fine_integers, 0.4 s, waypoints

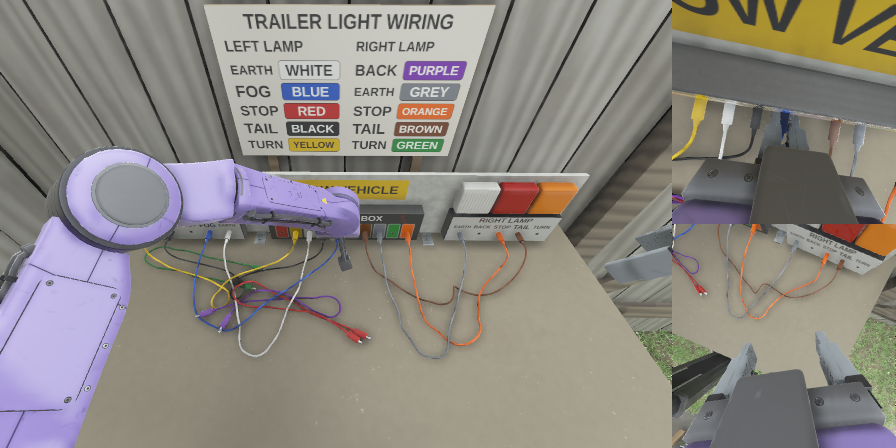R 377 -406 303, 32 21 -93, 55 -84 0, 80. L 625 1 63, 50 0 -86, 0 -100 0, 11. Base. Head 0 46. Camera 130 1 621, 69 1 -72, 1 -100 0
37652,-40609,30256,-28530,-8490,-5598,8011,62464,102,6306,-30302,5,-8172,1150,0,0,0,80,8090

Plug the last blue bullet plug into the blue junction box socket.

37662,-40642,30205,-28536,-8404,-5618,8011,62638,52,6291,-30284,3,-8312,2350,-16,-1,2,51,8089
